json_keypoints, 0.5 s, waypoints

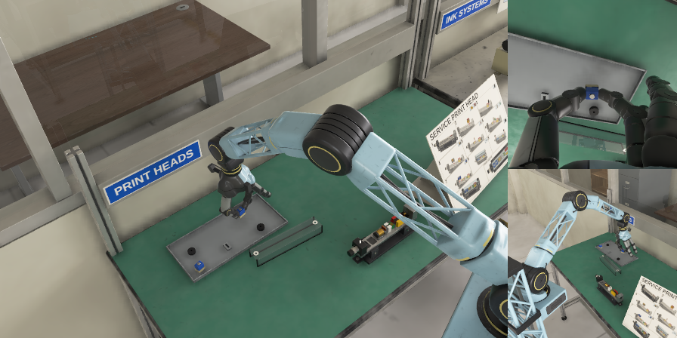R 876 -47 60, -1 -4 -100, -12 -99 4, 17, tips 0 -22 175, 30 100 174, 0 19 178, -30 103 174. Base. Camera 107 789 1279, 47 -56 -68, -81 -57 -8
{"arm": {"points": [876.6, -42.0, 180.2, 877.7, -28.6, 59.5, 873.4, -65.7, 61.1], "thumb": [0.0, -22.1, 175.1], "index": [30.3, 100.2, 174.3], "middle": [0.0, 18.6, 177.5], "ring": [-30.3, 102.5, 173.6]}, "base": [0.0, 0.0, 0.000]}

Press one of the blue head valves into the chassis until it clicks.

{"arm": {"points": [873.1, -43.3, 196.9, 872.9, -37.4, 76.5, 871.1, -59.7, 77.5], "thumb": [0.0, -2.7, 166.4], "index": [30.3, 98.2, 175.3], "middle": [0.0, -11.7, 163.2], "ring": [-30.3, 107.5, 170.7]}, "base": [0.1, 0.0, 0.000]}
